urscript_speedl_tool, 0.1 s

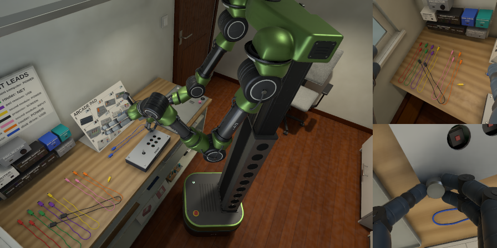R -157 1123 1031, -2 100 0, -70 -1 -71, 16, tips 0 -17 144, 12 15 145, -12 15 145. L -254 662 635, -85 53 -9, 12 34 93, 126, tips 0 75 145, 12 -75 147, -12 -74 146. Base. Camera 1184, 5 72 70, 100 -7 0

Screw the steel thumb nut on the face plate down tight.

speedl(in_tool([-0.006, -0.001, 0.001, 0.02, 0.04, 2.16]), a=5) # right
rq_move(254) # right
set_thumb([0.000, 0.000, 0.000]) # right
set_index([0.000, 0.000, 0.000]) # right
set_middle([0.000, 0.000, 0.000]) # right
speedl(in_tool([0.000, 0.000, 0.000, 0.00, 0.00, 0.00]), a=5) # left
rq_move(0) # left
set_thumb([0.000, 0.000, 0.000]) # left
set_index([0.000, 0.000, 0.000]) # left
set_middle([0.000, 0.000, 0.000]) # left
set_base([0.000, 0.000, 0.00])
